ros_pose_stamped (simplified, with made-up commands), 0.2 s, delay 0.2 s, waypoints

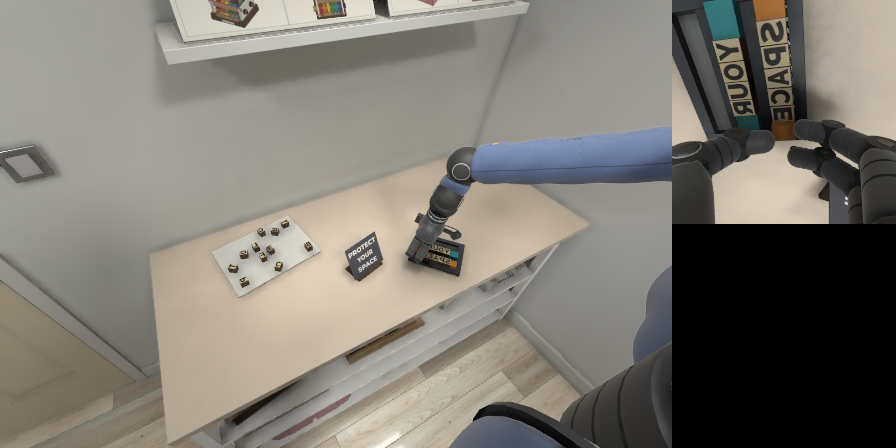R 668 -501 39, 16 5 -99, -62 79 -6, 15, tips 0 -21 160, 15 19 160, -15 15 159. Camera 133 -36 810, 67 -23 -70, -32 -95 0
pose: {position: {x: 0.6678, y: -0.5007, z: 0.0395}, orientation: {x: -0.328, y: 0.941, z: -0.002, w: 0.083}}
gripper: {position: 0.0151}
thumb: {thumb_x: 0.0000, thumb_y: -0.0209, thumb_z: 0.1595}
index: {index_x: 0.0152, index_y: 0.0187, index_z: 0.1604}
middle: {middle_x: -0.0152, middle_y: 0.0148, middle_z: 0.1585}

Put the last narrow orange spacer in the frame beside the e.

pose: {position: {x: 0.6667, y: -0.4999, z: 0.0359}, orientation: {x: -0.330, y: 0.941, z: 0.003, w: 0.081}}
gripper: {position: 0.0004}
thumb: {thumb_x: 0.0000, thumb_y: -0.0176, thumb_z: 0.1580}
index: {index_x: 0.0152, index_y: 0.0133, index_z: 0.1578}
middle: {middle_x: -0.0152, middle_y: 0.0154, middle_z: 0.1584}
